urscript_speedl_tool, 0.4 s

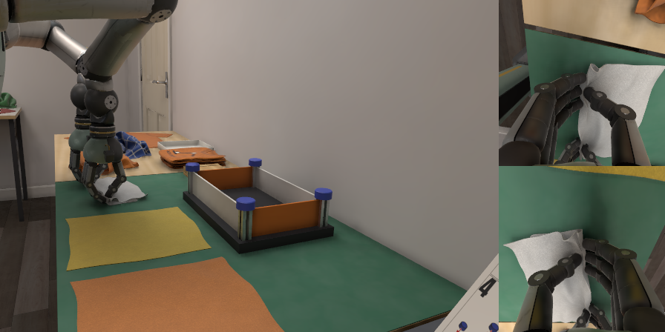R -354 311 941, -2 100 0, -83 -1 -55, 2, tips 0 -9 143, 23 9 146, 0 11 147, -23 10 146. L -447 311 1067, -3 100 -2, 84 3 54, 1, tips 0 11 145, 23 -2 146, 0 -7 147, -23 -3 146. Base. Camera 330, 1 23 97, 100 -4 0

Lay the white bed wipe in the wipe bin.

speedl(in_tool([0.000, 0.000, -0.005, 0.00, 0.00, 0.00]), a=5) # right
rq_move(255) # right
set_thumb([0.000, 0.005, -0.001]) # right
set_index([0.000, 0.000, 0.000]) # right
set_middle([0.000, -0.003, -0.001]) # right
set_ring([0.000, -0.003, 0.000]) # right
speedl(in_tool([0.001, 0.000, -0.004, 0.00, 0.00, 0.00]), a=5) # left
rq_move(255) # left
set_thumb([0.000, 0.000, 0.000]) # left
set_index([0.000, 0.000, 0.000]) # left
set_middle([0.000, 0.000, 0.000]) # left
set_ring([0.000, 0.000, 0.000]) # left
set_base([0.000, 0.000, 0.000])
